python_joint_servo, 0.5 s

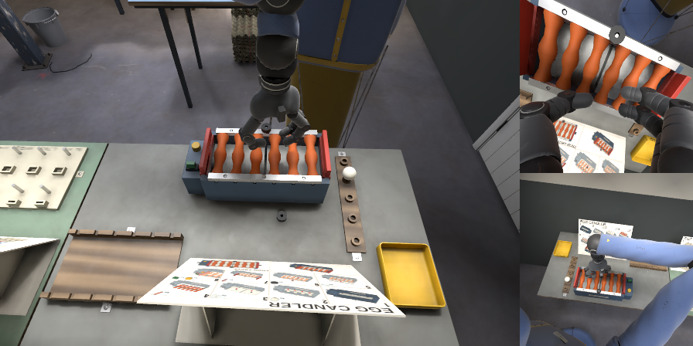R joints 112 25 -106 128 -73 12 65, 564 -25 1012, 1 0 -100, -60 80 0, 40, tips 0 -32 159, 15 31 160, -15 31 160. Torso joints 692. Base. Camera 1013 112 1570, -52 -20 -83, -34 94 -2
arm.servo_j([1.953, 0.429, -1.842, 2.227, -1.281, 0.201, 1.139])
arm.gripper.move(0.040)
arm.move_thumb(0.000, -0.032, 0.159)
arm.move_index(0.015, 0.031, 0.160)
arm.move_middle(-0.015, 0.031, 0.160)
torso.move(0.692)
base.move(0.000, 0.000, 0.000)

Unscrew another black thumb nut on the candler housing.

arm.servo_j([1.967, 0.484, -1.837, 2.375, -1.273, 0.189, 2.065])
